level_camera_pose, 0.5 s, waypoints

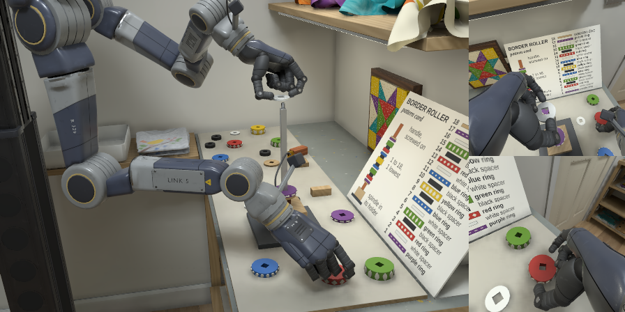R 152 512 752, 37 88 29, 61 0 -79, 39, tips 15 10 115, 15 84 116, 6 43 74, -10 40 66, -21 39 60. L 85 241 947, 13 88 -46, -97 1 -25, 19, tips 18 -23 107, 17 -69 108, 7 -44 67, -10 -42 60, -21 -40 54. Base. Camera 544, -2 35 94, 100 5 0
R538628438537588529561500421039t500500500i500500500m500500500r500500500l500500500 L521560487513588454403501475019t500500500i500500500m500500500r500500500l500500500 B500500500

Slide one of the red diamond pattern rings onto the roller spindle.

R540632438537588529561500421039i500499500r500500499 L522564484512588454403501475015t500499499i501504499
